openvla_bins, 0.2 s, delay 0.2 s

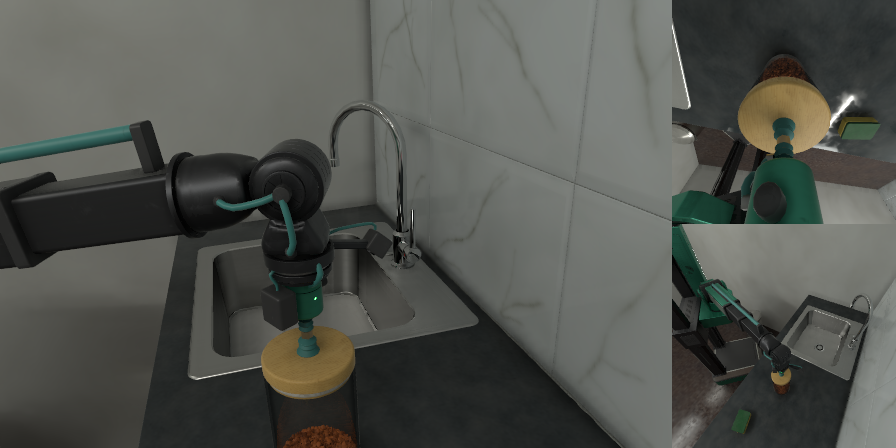R -29 139 519, 6 93 36, 68 23 -70, 40. Camera 661, -6 -93 -36

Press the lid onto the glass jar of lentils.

126 104 118 128 128 128 255
